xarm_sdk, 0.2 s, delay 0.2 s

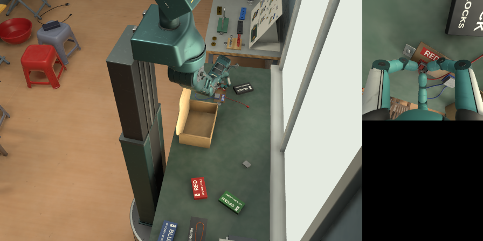R 129 538 813, -5 1 -100, 11 -99 -2, 22, tips 0 -20 136, 16 9 136, -17 10 136. Base. Camera 311 -868 2180, -18 62 -76, 97 26 -2
arm.set_servo_cartesian([128.8, 538.0, 813.0, -179.1, 2.6, 6.2])
arm.set_gripper_position(128)
arm.move_thumb(0.0, -20.0, 136.1)
arm.move_index(16.4, 9.5, 135.9)
arm.move_middle(-16.8, 9.7, 136.2)
base.move(0.0, 0.0, 0.0)

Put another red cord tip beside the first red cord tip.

arm.set_servo_cartesian([138.1, 533.2, 839.0, -172.1, 0.6, 5.9])
arm.set_gripper_position(149)
arm.move_thumb(0.0, -21.0, 136.1)
arm.move_index(18.4, 10.5, 135.9)
arm.move_middle(-18.8, 10.7, 136.2)
